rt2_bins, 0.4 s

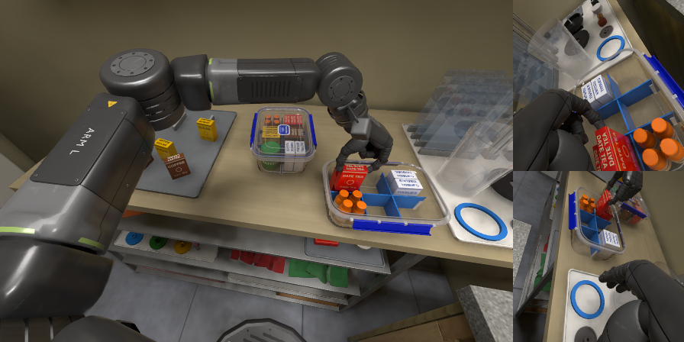R 460 -480 1021, 0 1 -100, 26 97 1, 96, tips 15 -12 123, 21 106 124, 4 106 125, -13 107 122, -28 104 102. L 502 -75 978, -1 3 -100, -35 94 3, 38, tips 15 -4 124, 21 -71 125, 6 -43 74, -10 -40 66, -22 -39 60. Base. Head 19 43. Camera 111 25 1335, 63 25 -74, 33 -94 -3

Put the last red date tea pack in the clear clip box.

0 128 128 128 128 128 128 0 128 128 128 128 128 128 128 128 128 128 128 128 128 128 128 129 128 98 128 128 128 195 128 128 128 128 128 128 128 128 128 128 128 128 128 128 128 128 128 128 128 128
